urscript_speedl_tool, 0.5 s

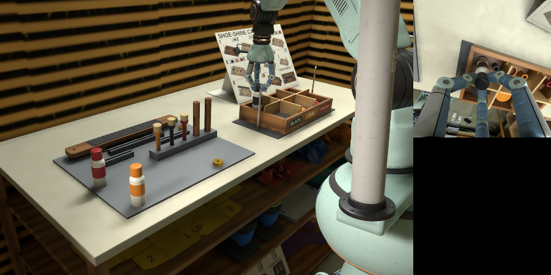R 190 396 1278, 1 100 0, 84 0 55, 21, tips 0 -19 147, 16 9 146, -15 9 147. Base. Camera 527, 1 43 91, 100 -2 0

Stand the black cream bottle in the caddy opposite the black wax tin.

speedl(in_tool([-0.001, 0.000, 0.010, 0.02, -0.01, 0.00]), a=5)
rq_move(245)
set_thumb([0.000, 0.000, 0.000])
set_index([0.000, 0.000, 0.000])
set_middle([0.000, 0.000, 0.000])
set_base([0.000, 0.000, 0.000])
